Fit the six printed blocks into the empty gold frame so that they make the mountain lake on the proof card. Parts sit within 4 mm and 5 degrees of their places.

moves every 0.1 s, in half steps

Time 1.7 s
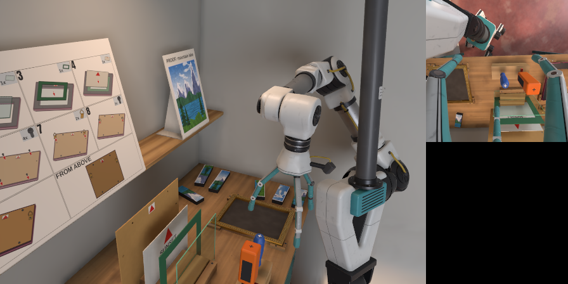C524 R550633422500600500416500446175t500404700i583548700m417548700e592555501

R502498498
R502496498e493504506
R501488496e478512511
R501478496e467514516
R501466494e464510514
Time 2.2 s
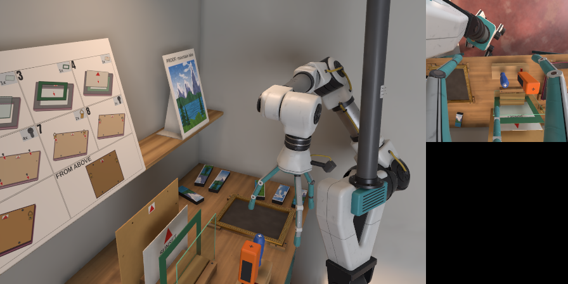C524 R551631421500600500416500446175t500404700i583548700m417548700e589556502

R501452496502500502500e468500511
R503440495e473490508
R501434496e479482505
R502434498e484476503
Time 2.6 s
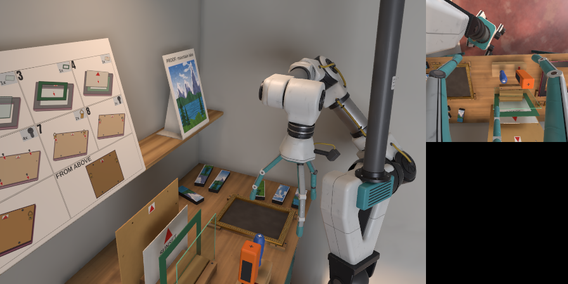C524 R551624421500600500416500446175t500404700i583548700m417548700e585555503

R500440498e488472503
R500442500e492470502
R500446498e494470501
R502448498e494470501
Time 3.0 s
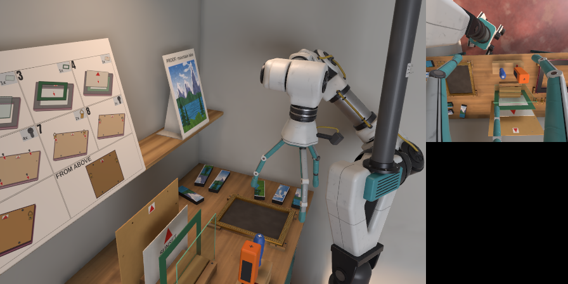C524 R551612421500600500416500446175t500404700i583548700m417548700e583550503

R502448500e494468501
R500444498e494466501
R500446498e494464501
R500444498e494464501
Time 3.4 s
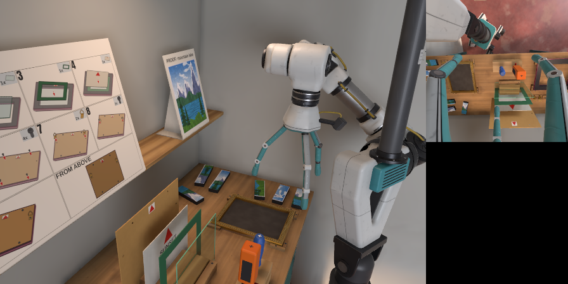C524 R551604421500600500416500446175t500404700i583548700m417548700e582545503

R500444500e497462503
R500446500e495464503
R502442500e494462501
R502444498e494462501
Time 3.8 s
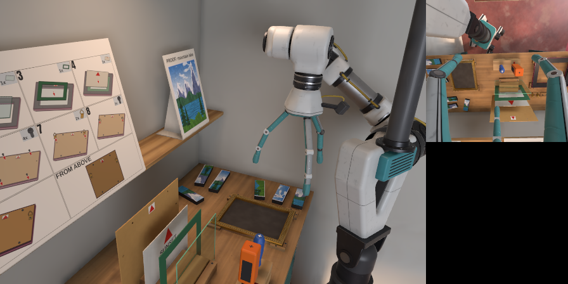C524 R551595421500600500416500446175t500404700i583548700m417548700e581539503

R500444498500500500500e494462501
R500446498e492464502
R500444500e492464502
R502446500e490466502
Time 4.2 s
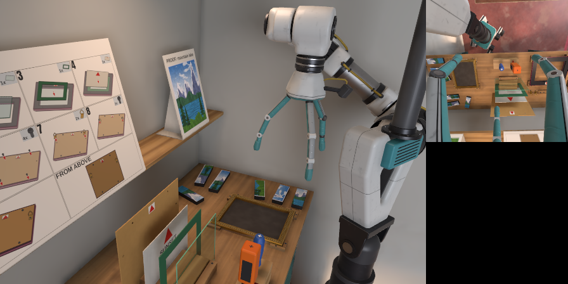C524 R550587422500600500416500446175t500404700i583548700m417548700e580532503

R502446498e490466502
R502450498e488470503
R500458498500500500500e486472503
R500468498e489482505
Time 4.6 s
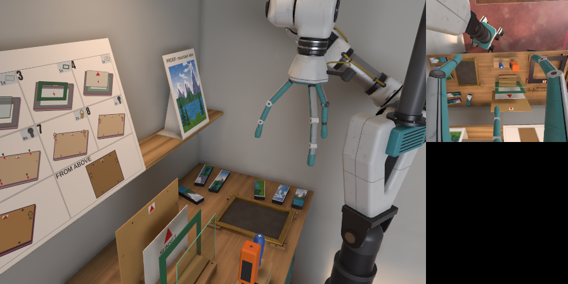C524 R550578422500600500416500446175t500404700i583548700m417548700e578527503

hold
hold
hold
hold
B499502501
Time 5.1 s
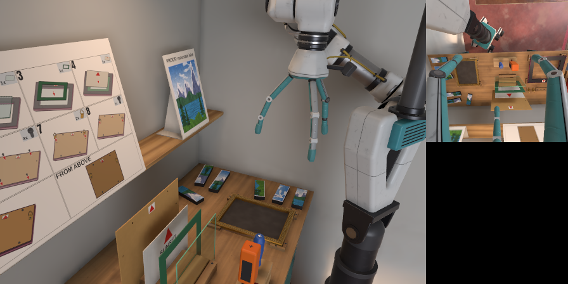C524 R550576422500600500416500446175t500404700i583548700m417548700e577526503

B496510504
B491523508
B486536513
R486502483502500498500 B481547517
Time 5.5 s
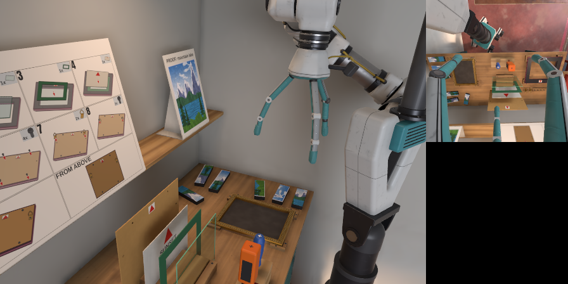C524 R548575415499600499417499444175t500404700i583548700m417548700e571526495

B478555520
B476560522
B475561523
B474560522
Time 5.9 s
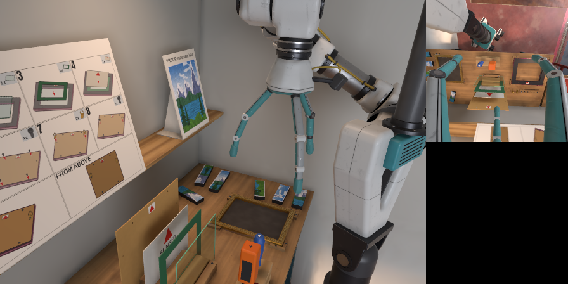C524 R532576387501600500421500439175t500404700i583548700m417548700e552526470

B476556521
B479550519
B483541516
B487530511
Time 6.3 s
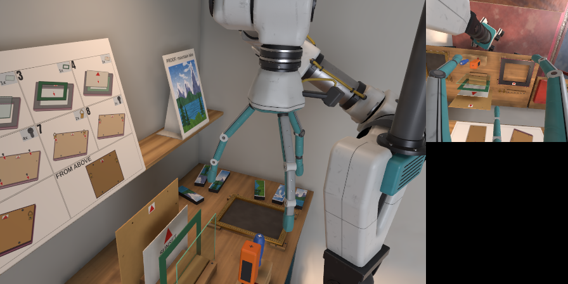C524 R522576364501600500424501435175t500404700i583548700m417548700e538526449

B492518507
hold
hold
hold
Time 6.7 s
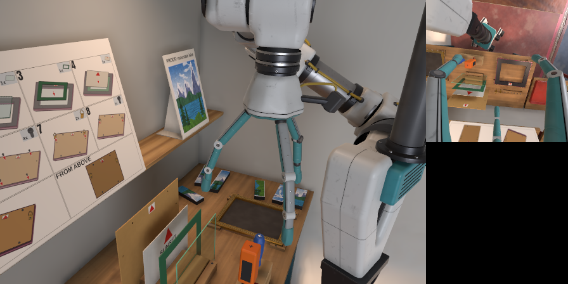C524 R520576359500600500425500434175t500404700i583548700m417548700e536526446

hold
hold
hold
hold
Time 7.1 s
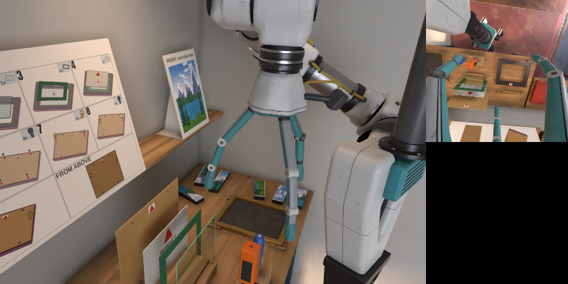C524 R522575360500600500425500434175t500404700i583548700m417548700e536526444

hold
hold
hold
hold
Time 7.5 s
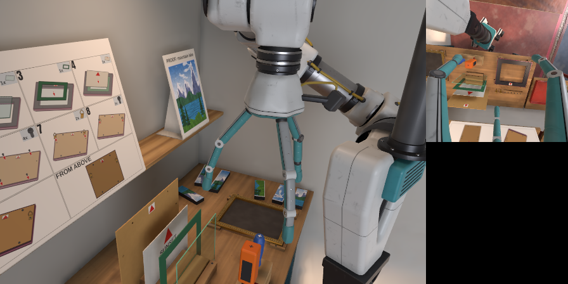C524 R521575359500600500425500434175t500404700i583548700m417548700e535526444

hold
R505500497498502498500
R509500496495506495500
R515500495492512492500e502506516
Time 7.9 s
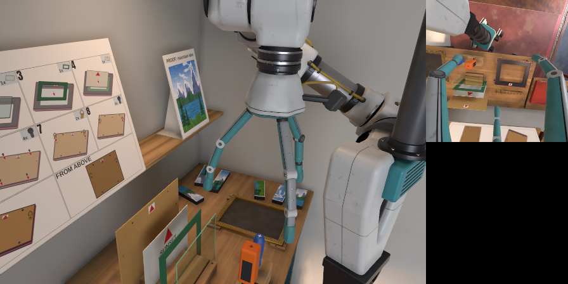C524 R521575359501600499425500434175t500404700i583548700m417548700e535526445

R520500496489518488500e503508524
R527500494484522483500e505510530
R533500493481528478500e504516538
R539498489477534472500e504520544
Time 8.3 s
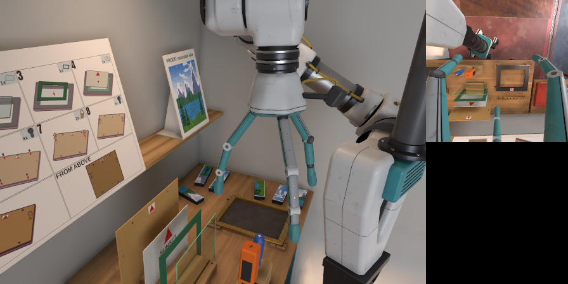C524 R526576358509599491417502444175t500404700i583548700m417548700e536528449

R543494489476540466500e505524548
R546488486475544461500e508526554
R548482485475550452500e509534559
R548472485473556444500e512538565
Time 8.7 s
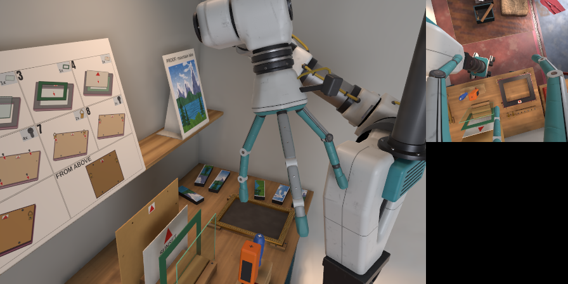C524 R533574355522594476409512461175t500404700i583548700m417548700e537531457

R548464483474562436500e514546571
R542454485475568426500e518548574
R534442486477570415500e521556577
R522432489481574404500e526562580
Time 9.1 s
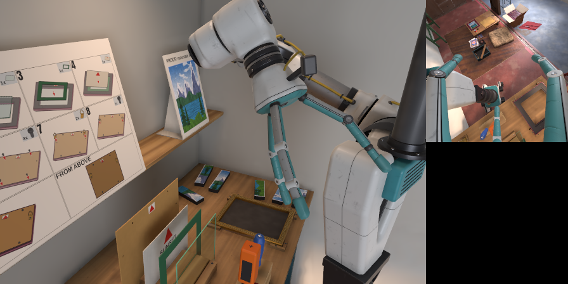C524 R541567351541577452410542490175t500404700i583548700m417548700e540538469

R505424493482576393500e530568581
R484420500486576380500e535574582
R459420509487576368500e541582583
R433424521488572355500e547586582
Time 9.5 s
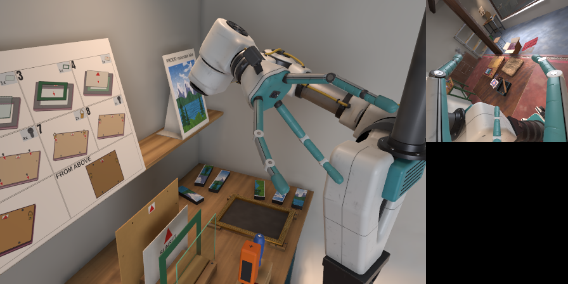C524 R541551349551536422462591517175t500404700i583548700m417548700e545549482

R402438536490570343500e557590584
R369460556491568328500e570588583
R335498578488568318500
R308550604486572317500e605576587
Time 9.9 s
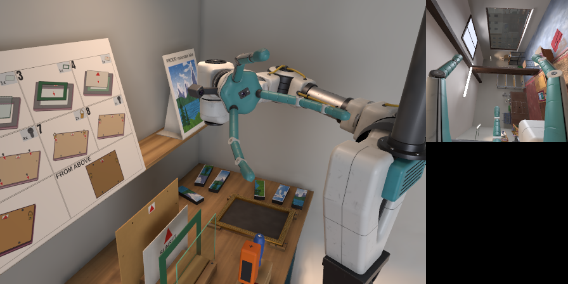C524 R525540354533496406545589512175t500404700i583548700m417548700e555563495

R298608633489578332500
R311654663498586361500e639512582
R338680694515594400500e651478573
R374680727535596435500e661444561
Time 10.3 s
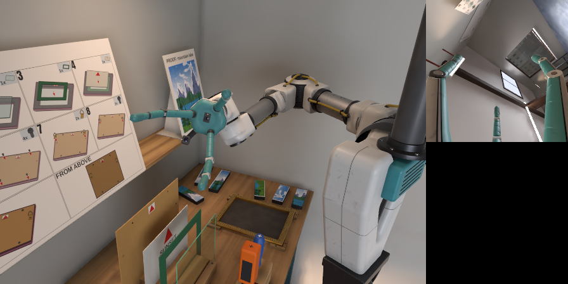C524 R485560381470488405594512468175t500404700i583548700m417548700e576569509

R412666759553596460500e668430547
R446648793565594469500e675422533
R476632819564594463500e670428518
R501614819546596449500e649442506
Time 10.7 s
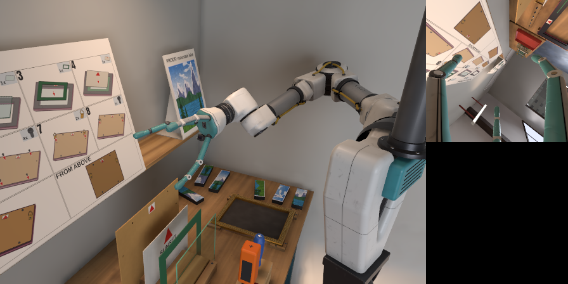C524 R470589429427524436567510427175t500404700i583548700m417548700e604559516

R518598793516600435500e613462500
R521582751482606428500e567480497
R520568700456608430500e529500500
R516552654441608439500e500510502
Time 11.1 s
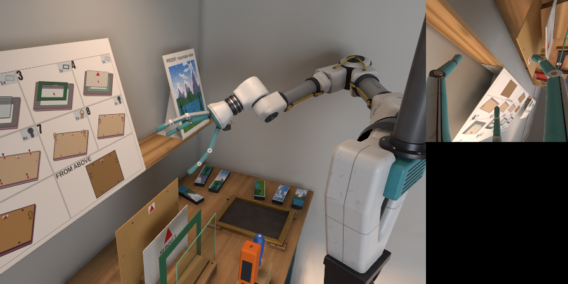C524 R473607477419555481517491402175t500404700i583548700m417548700e618555516

R515542613437606446500e482516504
R515536587437602455500e472520504
R521534567438600460500e468522503
R526530554441598466500e470522503
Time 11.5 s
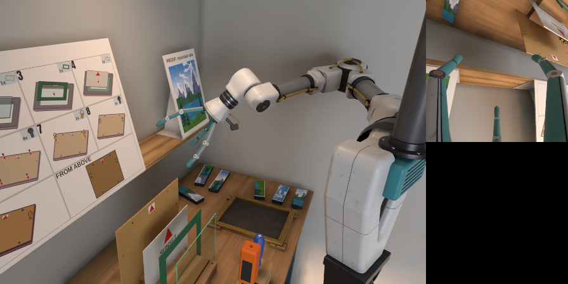C524 R477616496432574501456460420175t500404700i583548700m417548700e614558516

R532528544446596469500e472522502
R537524537450592470500e472528502
R541522528455590471500e474526502
R544520521457586471500e476524501
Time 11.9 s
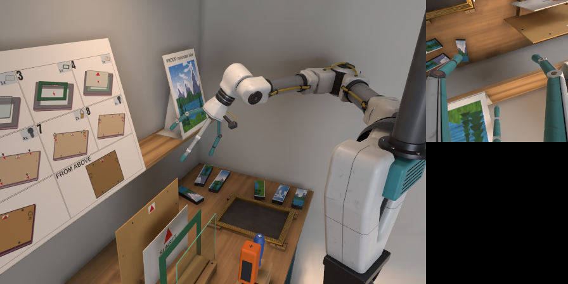C524 R483621504449586509417454468175t500404700i583548700m417548700e609562517

R546516514461584472500e478522501
R547514510465580473500e478526501
R548512506470576474500e482522500
R548510502474570475500e482526500
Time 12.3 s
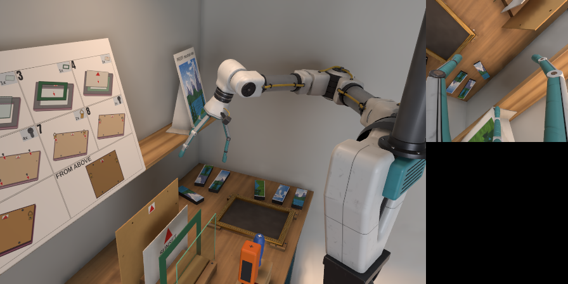C524 R492624507467594509408466518175t500404700i583548700m416552699e605565517

R547510498476566475500e484522500
R545512498478560476500m503491503e484522500
R540506497481556478500m503494502e485518499
R538500494485550479500m501499501e485516499
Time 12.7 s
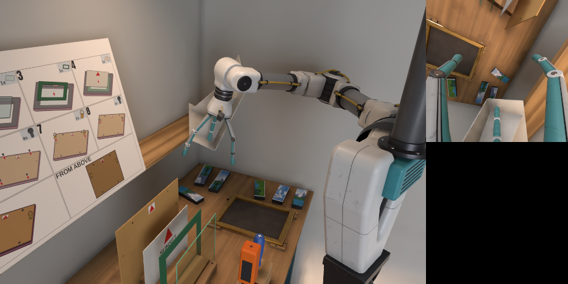C524 R501626507483598506417482553175t500404700i583548700m417547700e603569517

R535496492487544480500e492516500
R531496493490538484500m500501500e494514499
R527496494493532485500e494514499
R523496493495528487500e494512499
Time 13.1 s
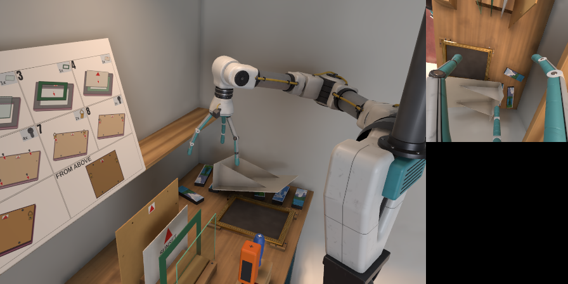C524 R507626506494600502431494572175t500404700i583548700m417548700e601571516

R519496492495522489500e494510499
R513496493496516493500e494510499
R509496496499512494500
hold
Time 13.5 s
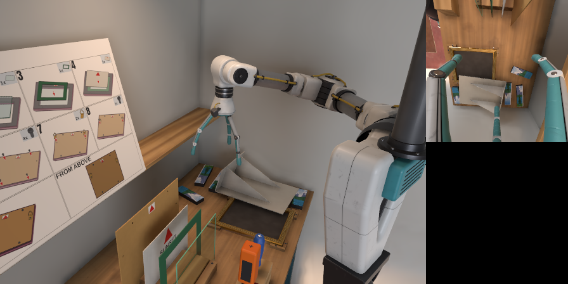C524 R510626505499600500439499579175t500404700i583548700m417548700e600572516

hold
R501498496
hold
hold
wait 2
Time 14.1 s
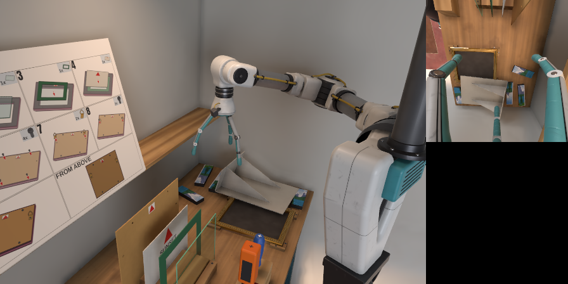C524 R511626505500600500440500580175t500404700i583548700m417548700e599572516

R499496494
R498496492
hold
hold
hold
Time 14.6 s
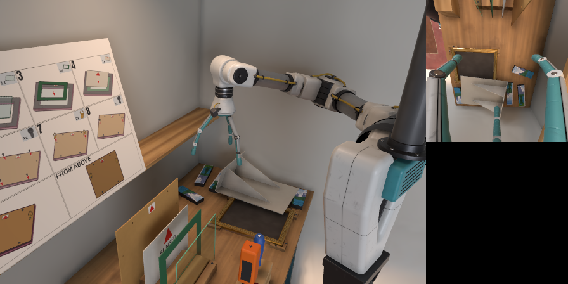C524 R510626505500600500440500580175t500404700i583548700m417548700e599572516

hold
R499492496e500506500
R499478496e498508498
R499460496e495502497
R499444496e493492495
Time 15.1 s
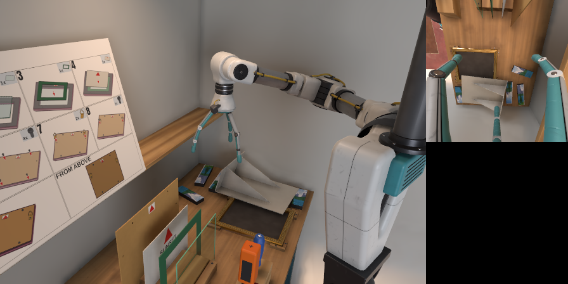C524 R510622505500600500440500580175t500404700i583548700m417548700e598573516

R502432498500500500500e493482495
R502432498e493478495
R500434498e493474495
R499440496e493474495
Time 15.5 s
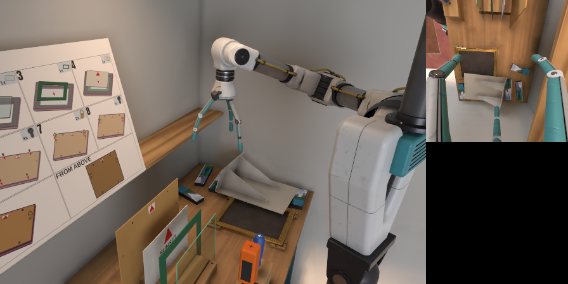C524 R510611505500600500440500580175t500404700i583548700m417548700e597569515

R499448496e492478493
R499464496e492492493
Re495502495
hold
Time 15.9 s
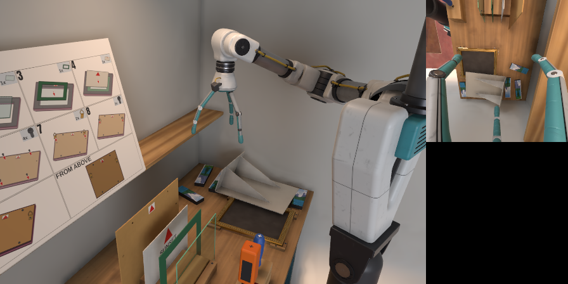C524 R510606505500600500440500580175t500404700i583548700m417548700e595566514

hold
hold
hold
R506510509505488503500t500503500i498499500m502499500e528496506
R511526522510476508500t500508500i493496500m507496500e552490511
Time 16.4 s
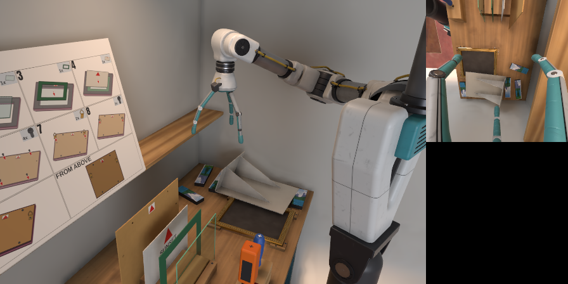C524 R510606505500600500439499579175t500404700i583548700m418547700e595567514

R521544538515462511500t500512500i490494500m509495499e577478516
R527554547520454514500t500512500i490494500m509495499e587488513
R529562549522448516500t500511500i490495500m509495500
R529566549526446515500t500511500i490495500m510494500
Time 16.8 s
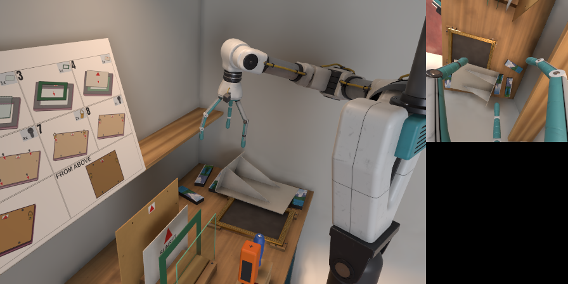C524 R513613512493599508425490565152t500418700i572541700m428541699e608565516

R530566544528446514500t500511500i491495500m510494500
R532566542531446512500t500511500i491494500m510495500
R533564538533448511500t500511500i491494500m510494500e592542488
R533564536535450509500t500511500i490494500m510494500
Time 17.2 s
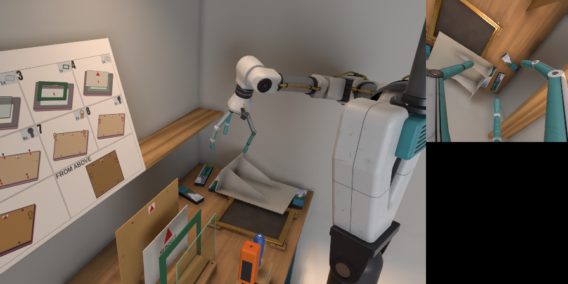C524 R518626522480596521409474533121t500434700i558534700m442534700e622571516

R532564532535452509500t500511500i490494500m510494500
R533564530537454508500t500511500i490494500m510494500
R534562525536454506500t500511500i490494500m510494500
R534560523538456506500t500512500i490494500m510494500
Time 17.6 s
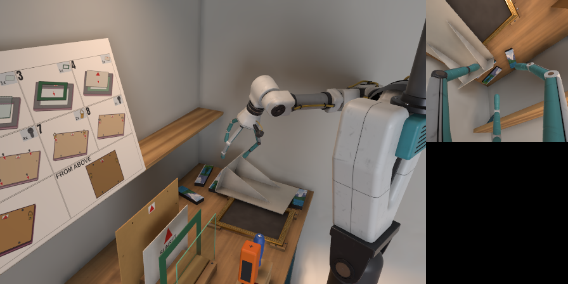C524 R522636528468589532406466501092t500448700i546526700m455526700e636576513

R533558519540458503500t500512500i490494500m510494500
R534560517542460503500t500512500i490494500m511494500
R534560515541462501500t500512500i489494500m511494500
R536560513541462501500t500505500i490495500m509495500
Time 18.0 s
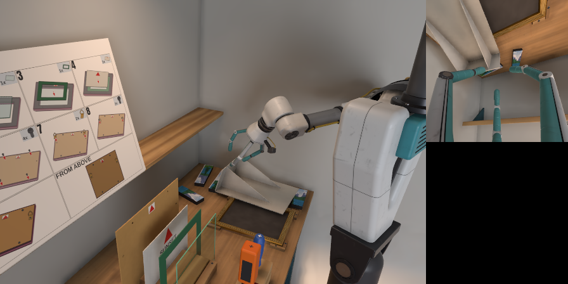C524 R527646533458580543410467472062t500464700i533519700m467519700e648580508

R535558511543464501500t500505500i495498500m505498500
R534558507543466501500t500504499i496498499m504498499
R536556504545468500500t500512498i489493497m511494497
R535556502545470498500t500501500i499499500m501499500
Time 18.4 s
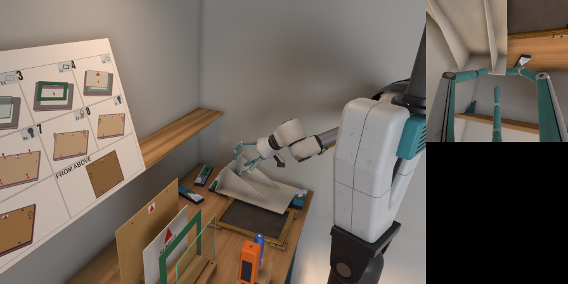C524 R532654535450570550417476451049t500469699i527516699m473516699e657583503

R535556502547472498500m498501501
R535554500547474498500
R533550499542478497500t500498500e522516481
R530544495538480498500
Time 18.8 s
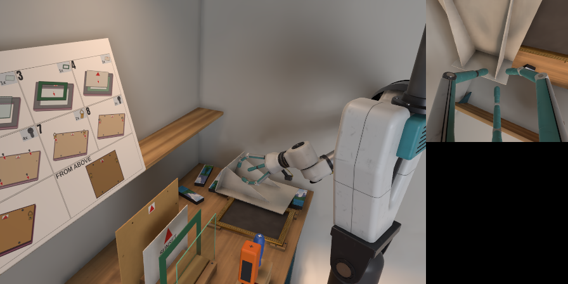C524 R538663537441555559426494433048t500469700i526515700m474515700e662587499

R525538494534484497500
R521532495530486497500
R513522495522490497500
hold
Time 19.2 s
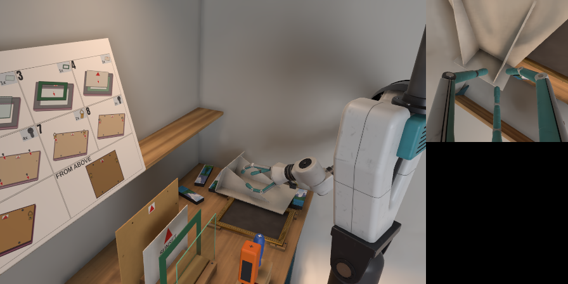C524 R542669536437546563432508427049t500469699i527515700m473515700e663590497

hold
hold
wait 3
R500494498
hold
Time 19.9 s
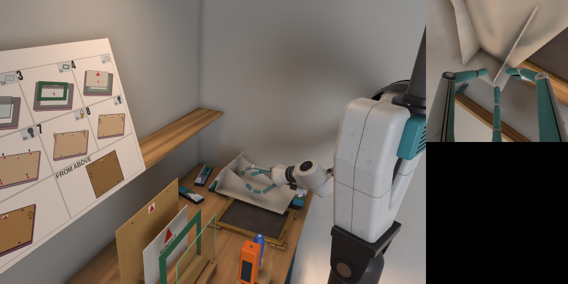C524 R542669536437545563433509426049t500469699i527515700m473515700e663590497

hold
hold
hold
R487510505t500505500i496498500m504498500
R476522511
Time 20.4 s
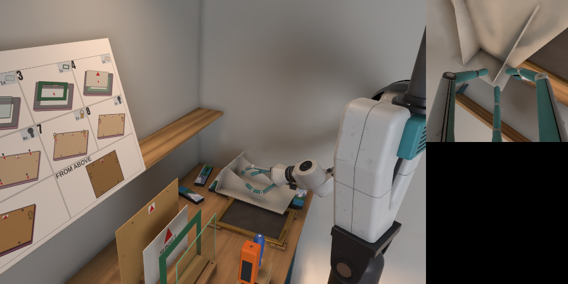C524 R541670537437545563433509426044t500472699i525514700m475515700e663590497

R463532518t500501500i499500500m501500500
R459536519502500502500t500507498i490494497m510494497
R459538519t500501500i499499500m501499500
R461536519t500507499i491495498m508495498
